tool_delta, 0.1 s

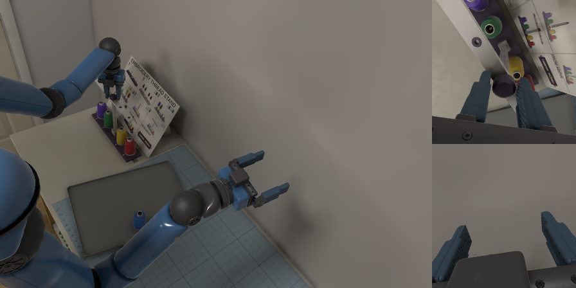R 238 624 506, 87 -9 48, 48 0 -87, 94. L -268 960 1094, 0 100 -1, 100 0 -3, 35. Base. Camera 1198, 12 73 67, 99 -17 0

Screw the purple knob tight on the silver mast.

R500500500 L499500500500500450500 B500500500
